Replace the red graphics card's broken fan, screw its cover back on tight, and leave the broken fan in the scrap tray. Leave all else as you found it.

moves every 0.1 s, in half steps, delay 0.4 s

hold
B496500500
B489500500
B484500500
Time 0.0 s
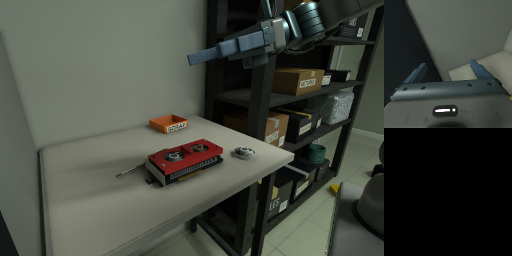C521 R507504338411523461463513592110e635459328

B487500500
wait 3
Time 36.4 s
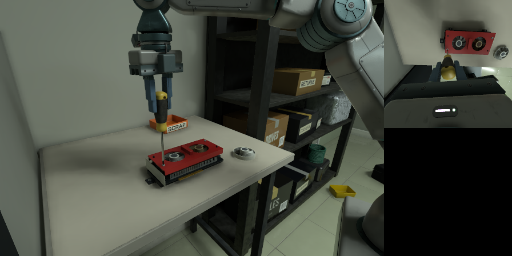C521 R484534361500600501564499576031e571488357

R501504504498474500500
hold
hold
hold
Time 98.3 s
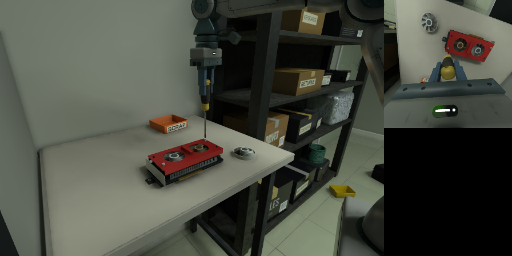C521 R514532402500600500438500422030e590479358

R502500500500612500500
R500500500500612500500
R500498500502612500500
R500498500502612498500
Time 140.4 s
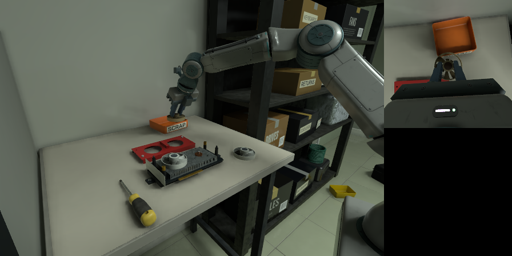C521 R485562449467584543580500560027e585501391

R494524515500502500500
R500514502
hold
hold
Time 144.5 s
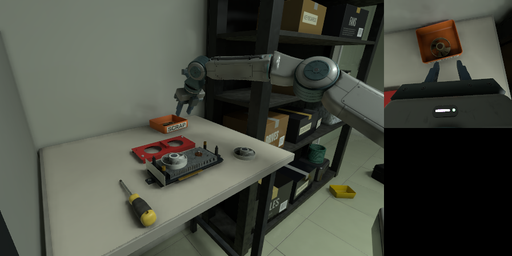C521 R493564456471584546584500554043e586520384

R564498435494500497500
R575500426494500497500
R579500421493500495500
R578502419491500495500
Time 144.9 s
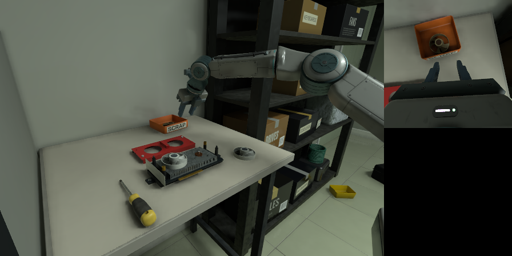C521 R497564453471585545584500554043e589516384

R578500419491500495500
R579500421491500495500
R579500421491500495503e560446450
R578500419491500495500e559450444
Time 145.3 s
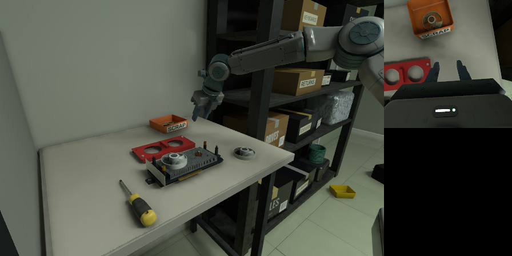C521 R512564437474587542584500554043e605498379

R579500421493500495500e554454437
R577500422493500495500
R573502426491500495500
R555520443
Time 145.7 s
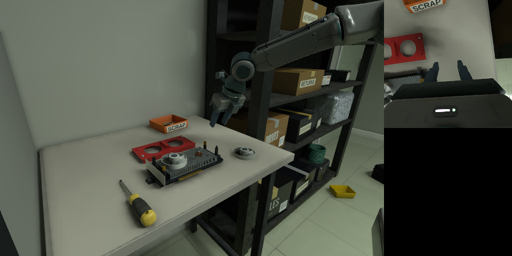C521 R529565421476590537584500554046e618485368

R534538463496500499500
R516542482
R505532493498500498500
R500518498
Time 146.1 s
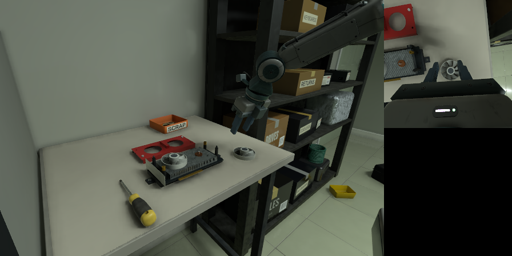C521 R545566406479592533584500554046e629476354

hold
hold
hold
hold
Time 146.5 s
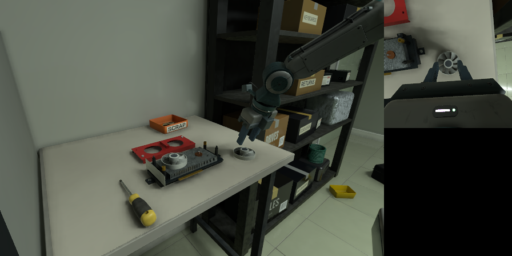C521 R548573402480593532584500554046e629475351

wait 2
R498516502
R497532504
R497538504
R498532502
R500518500
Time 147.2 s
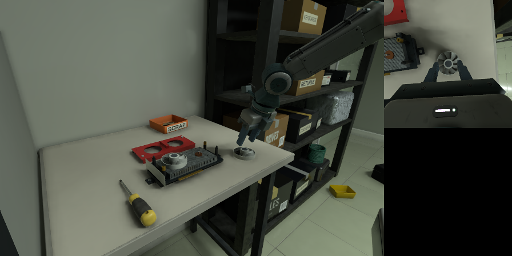C521 R548574402480593531584500554046e629475352

hold
hold
hold
R500500500500500500476
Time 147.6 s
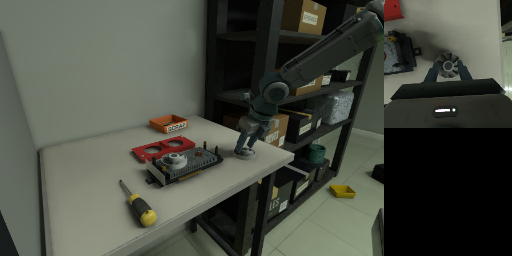C521 R547580403480593531584500554046e627477356

hold
hold
hold
hold
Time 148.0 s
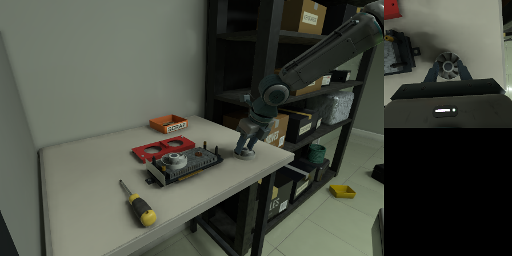C521 R547581403480593531584500554046e626477356

hold
R500486500
R500470500
R500452500
R500442500
R500440500
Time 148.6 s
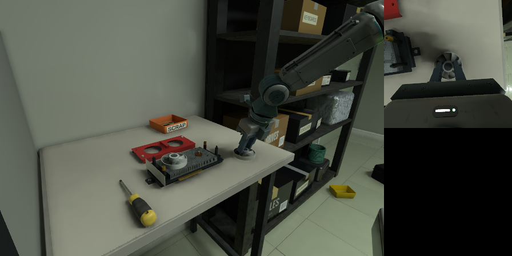C521 R547581403480593531584500554027e626477356

R500446500
R500460500
R500472502
R498486500
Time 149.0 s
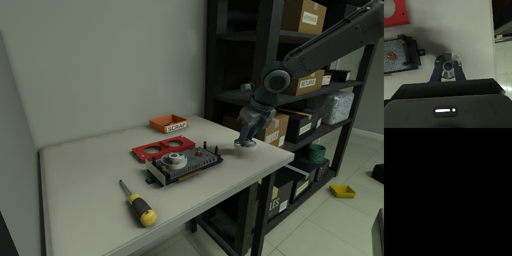C521 R547571403480593532584500554027e629475352

hold
hold
hold
B501500500
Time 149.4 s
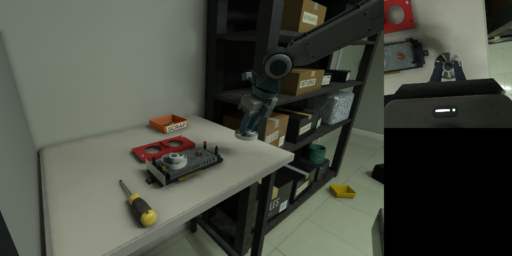C521 R547563403480593531584500554027e631473348

B510500500
B525500500
B539500500
B544500500
B539500500
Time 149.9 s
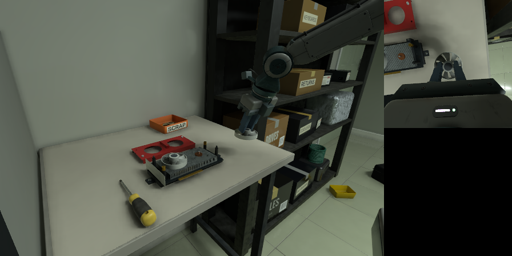C521 R547563403480593532584500554027e631473348

B526500500
hold
hold
hold
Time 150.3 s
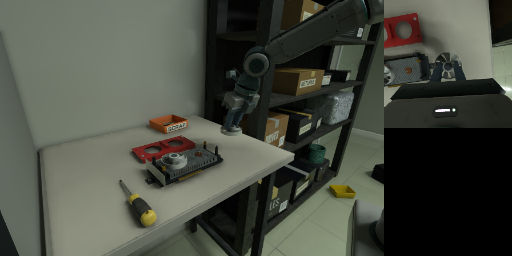C521 R535563413480593531584500554027e620473356

hold
hold
hold
R486500486500496500500
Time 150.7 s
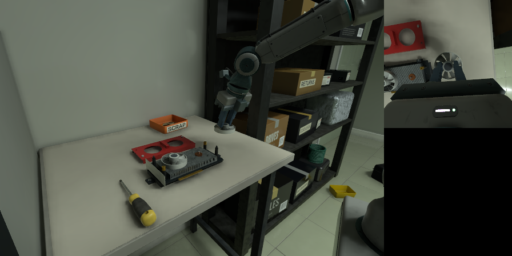C521 R532563415480593532584500554027e615473360

R472500469500490500500
R451498446500482500500
R435498430500476500500
R423500419500474500500
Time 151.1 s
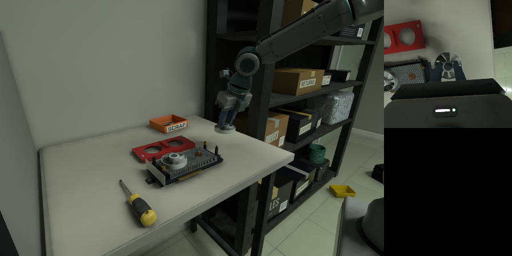C521 R531563415480593531584500554027e615473360

R423502419500474500500
R435510430500476502500
R449520444500482502500
R472528467500490500500
